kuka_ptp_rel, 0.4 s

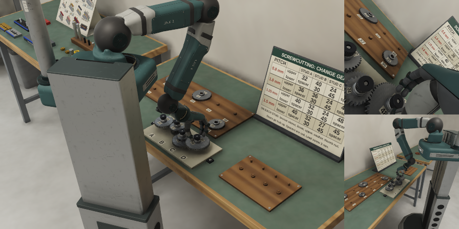R joints 38 86 131 -75 -7, 287 -162 69, -3 -8 -100, 85 -53 2, 35, tips 16 22 124, 23 72 125, 6 72 125. Torso joints 980. Base. Camera -1077 -696 1173, 75 35 -56, 36 -93 -9

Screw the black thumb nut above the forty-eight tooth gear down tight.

PTP_REL {A1 -2.21, A2 1.05, A3 0.05, A4 -2.95, A5 -14.10}
GRIP(36.1)
